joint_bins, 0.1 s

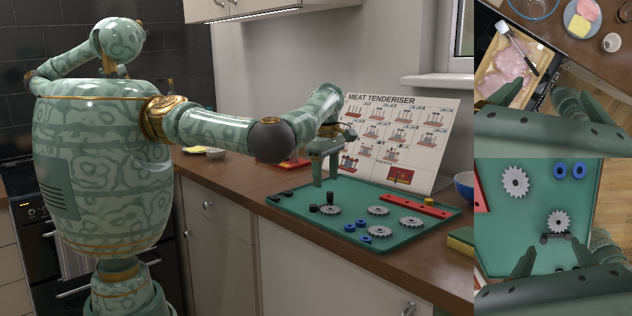R joints 119 101 -104 111 -132 121 -115, 328 -527 88, 0 0 -100, -99 10 0, 67. L joints 165 77 -114 131 160 -127 99, 336 330 284, 29 0 -96, 0 -100 0, 110. Torso joints 318. Base. Camera -595 -989 446, 74 61 -27, 62 -78 -6

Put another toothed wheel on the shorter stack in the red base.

127 132 128 127 127 127 137 156 128 128 128 128 128 128 128 255 128 128 128 128
